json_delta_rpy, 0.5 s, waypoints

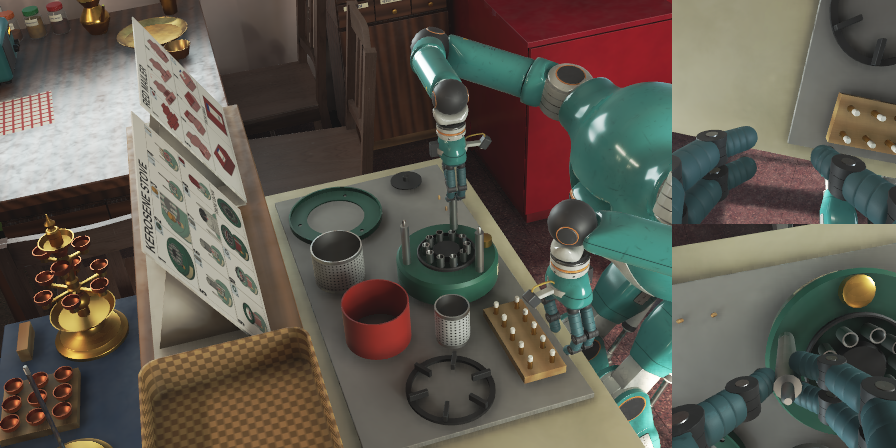R 399 -148 170, 0 -1 -100, 13 99 0, 8, tips 0 -13 146, 12 12 147, -12 12 147. L 400 370 214, -1 0 -100, 14 -99 0, 35, tips 0 27 145, 12 -26 146, -12 -26 147. Base. Camera 929 1283 1245, -15 -79 -60, -96 26 -11

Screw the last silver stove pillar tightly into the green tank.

{"right": {"position": {"x": -0.8, "y": 3.4, "z": 0.5}, "rotation": {"roll": 0.6, "pitch": 0.0, "yaw": -62.7}, "grip": 0.00, "thumb": {"thumb_x": 0.0, "thumb_y": 10.0, "thumb_z": -4.2}, "index": {"index_x": 0.0, "index_y": -7.5, "index_z": -2.9}, "middle": {"middle_x": 0.0, "middle_y": -5.6, "middle_z": -2.8}}, "left": {"position": {"x": 0.0, "y": 0.3, "z": -0.1}, "thumb": {"thumb_x": 0.0, "thumb_y": -0.1, "thumb_z": 0.0}, "index": {"index_x": 0.0, "index_y": 0.2, "index_z": 0.0}, "middle": {"middle_x": 0.0, "middle_y": -0.1, "middle_z": -0.1}}, "base": {"forward": 0.1, "left": -0.2, "turn_left": 0.0}}
